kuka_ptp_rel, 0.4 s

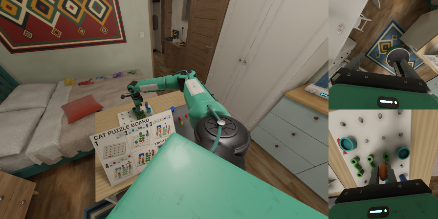R joints 77 57 -95 74 -92 72 138, 646 -483 85, 0 1 -100, 87 -50 0, 23. L joints 141 67 -125 99 110 -100 28, 519 460 447, 0 0 -100, 0 -100 0, 110. Torso joints 736. Base. Head -55 43. Camera 103 -68 696, 42 -60 -68, -82 -57 0

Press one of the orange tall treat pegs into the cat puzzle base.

R: PTP_REL {A1 0.52, A2 -13.71, A3 -0.83, A4 -11.16, A5 0.88, A6 0.27, A7 2.57}
R: GRIP(0.0)
L: PTP_REL {A1 0.06, A2 0.03, A3 0.02, A4 0.09, A5 0.00, A6 -0.04, A7 0.07}
